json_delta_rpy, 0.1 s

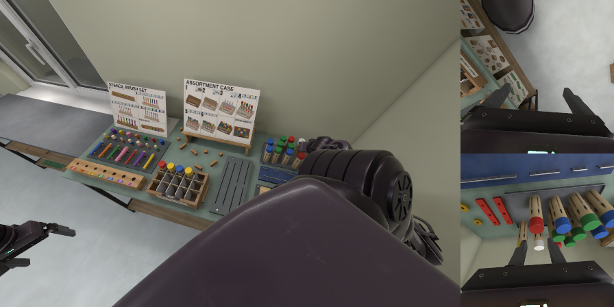R 229 -668 969, 32 -46 -83, 83 56 0, 42. L 510 342 1068, 0 0 -100, 0 100 0, 110. Base. Head -41 54. Camera 109 -49 1632, 44 -38 -81, -65 -76 0

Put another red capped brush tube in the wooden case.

{"right": {"position": {"x": 0.0, "y": -0.1, "z": -1.8}}}
